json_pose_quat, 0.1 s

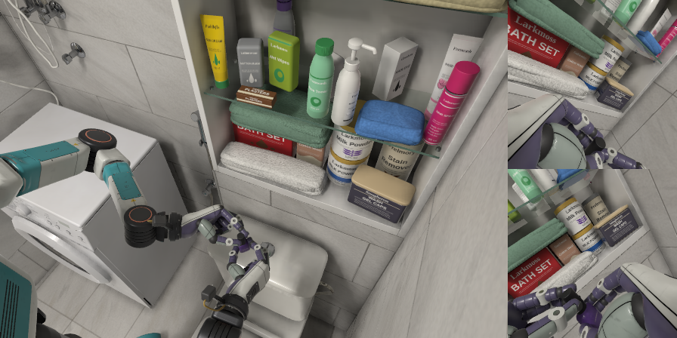R 509 34 1027, -1 95 -30, 100 1 -2, 20, tips 14 34 121, 23 68 123, 6 70 123, -8 29 64, -17 31 57. L 506 40 1062, 59 -74 -32, -77 -63 3, 9, tips 13 -39 120, 24 -61 123, 5 -64 122, -8 -28 64, -17 -31 57. Camera 465 -319 1755, 16 61 -78, 94 -32 -6
{"right": {"position": [0.509, 0.034, 1.027], "rotation": [0.425, -0.573, -0.568, -0.410], "gripper": 0.020, "thumb": [0.014, 0.034, 0.121], "index": [0.023, 0.068, 0.123], "middle": [0.006, 0.070, 0.123], "ring": [-0.008, 0.029, 0.064], "little": [-0.017, 0.031, 0.057]}, "left": {"position": [0.506, 0.040, 1.062], "rotation": [0.262, 0.738, -0.339, 0.522], "gripper": 0.009, "thumb": [0.013, -0.039, 0.120], "index": [0.024, -0.061, 0.123], "middle": [0.005, -0.064, 0.122], "ring": [-0.008, -0.028, 0.064], "little": [-0.017, -0.031, 0.057]}}

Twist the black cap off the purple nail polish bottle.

{"right": {"position": [0.509, 0.033, 1.027], "rotation": [0.425, -0.575, -0.566, -0.411], "gripper": 0.006, "thumb": [0.020, 0.061, 0.108], "index": [0.021, 0.053, 0.119], "middle": [0.005, 0.052, 0.116], "little": [-0.016, 0.031, 0.058]}, "left": {"position": [0.505, 0.040, 1.062], "rotation": [0.221, 0.761, -0.274, 0.545], "gripper": 0.000, "thumb": [0.022, -0.063, 0.109], "index": [0.021, -0.041, 0.116], "middle": [0.005, -0.048, 0.114], "ring": [-0.008, -0.028, 0.063], "little": [-0.017, -0.031, 0.058]}}
